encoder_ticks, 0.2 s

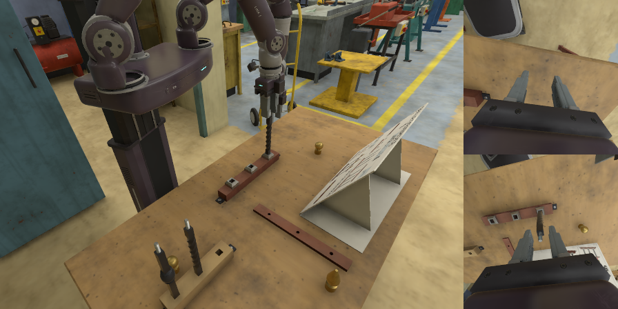R joints -43 37 28 85 -1 29 62, 374 99 224, 1 1 -100, 33 94 1, 34. L joints 30 50 43 88 -22 -1 -27, 330 342 66, 0 -1 -100, 33 94 -1, 48. Torso joints 879. Base. Camera 588 -657 629, -35 72 -60, 92 40 -5
1563,2471,2362,3016,2041,2380,2758,34,2385,2617,2533,3051,1797,2040,1739,48,879,0,0,2048

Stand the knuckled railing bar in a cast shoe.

1571,2415,2350,3047,2043,2421,2749,37,2385,2617,2533,3051,1797,2040,1739,48,879,0,0,2048
